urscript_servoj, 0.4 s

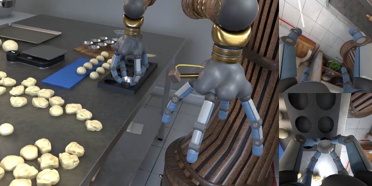R joints 14 40 -82 82 39 -89 -38, 581 89 53, 0 0 -100, -22 98 0, 56, tips 0 -38 178, 38 0 179, 0 37 179, -38 0 179. L joints -1 49 79 88 -48 -97 55, 533 678 165, 0 0 -100, 71 -71 0, 195, tips 0 110 179, 110 0 179, 0 -110 179, -110 0 179. Torso joints 517. Base. Camera 887 1231 543, -27 -86 -42, -96 26 9
servoj([0.2436, 0.7019, -1.4253, 1.4289, 0.6880, -1.5566, -0.6664]) # right
rq_move(182) # right
set_thumb([0.000, -0.038, 0.178]) # right
set_index([0.038, 0.000, 0.179]) # right
set_middle([0.000, 0.037, 0.179]) # right
set_ring([-0.038, 0.000, 0.179]) # right
servoj([-0.0191, 0.8550, 1.3710, 1.5313, -0.8406, -1.6926, 0.9666]) # left
rq_move(0) # left
set_thumb([0.000, 0.110, 0.179]) # left
set_index([0.110, 0.000, 0.179]) # left
set_middle([0.000, -0.110, 0.179]) # left
set_ring([-0.110, 0.000, 0.179]) # left
set_torso([0.517])
set_base([0.000, 0.000, 0.0000])

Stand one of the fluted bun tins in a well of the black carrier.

servoj([0.2434, 0.6897, -1.4258, 1.4079, 0.6791, -1.5317, -0.6700]) # right
rq_move(201) # right
set_thumb([0.000, -0.035, 0.177]) # right
set_index([0.031, 0.000, 0.176]) # right
set_middle([0.000, 0.032, 0.176]) # right
set_ring([-0.031, 0.000, 0.177]) # right
set_base([0.000, 0.000, 0.0004])
